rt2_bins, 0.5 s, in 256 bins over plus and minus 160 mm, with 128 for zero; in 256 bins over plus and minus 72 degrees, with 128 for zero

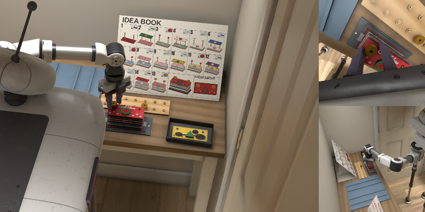R 659 -174 89, 0 0 -100, 73 -68 0, 32. Base. Camera -738 -356 1434, 72 1 -69, 8 -99 7

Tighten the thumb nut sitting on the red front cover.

0 128 128 128 128 128 192 180 128 128 128
